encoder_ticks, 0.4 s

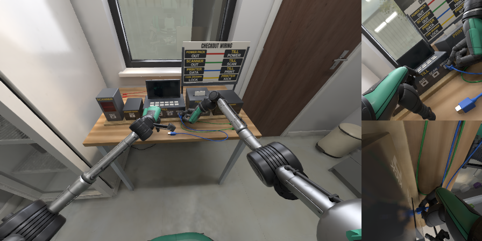R joints 58 13 -26 52 69 -78 151, 681 -76 854, 58 78 -24, -50 10 -86, 0, tips 4 46 119, 16 63 127, 7 45 62, -10 43 56, -22 41 51. L joints 39 23 -45 100 -6 -54 49, 627 50 875, 50 -8 -87, -86 13 -50, 72, tips 15 12 123, 15 -106 124, 6 -44 75, -10 -40 67, -22 -39 60. Torso joints 236. Base. Head -6 34. Camera 144 -9 1294, 74 -8 -67, -10 -99 1
2705,2200,1757,2634,2831,1165,3769,0,4,46,119,16,63,127,7,45,62,-10,43,56,-22,41,51,2496,2314,1532,3180,1974,1439,2605,72,15,12,123,15,-106,124,6,-44,75,-10,-40,67,-22,-39,60,236,0,0,2048,1982,2440

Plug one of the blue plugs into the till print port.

2758,2176,1749,2551,2827,1151,3768,0,19,69,108,24,19,104,7,45,62,-11,42,56,-21,41,51,2497,2313,1531,3176,1975,1441,2604,72,15,12,123,16,-106,124,6,-43,75,-10,-41,66,-21,-39,60,236,0,0,2048,1982,2440
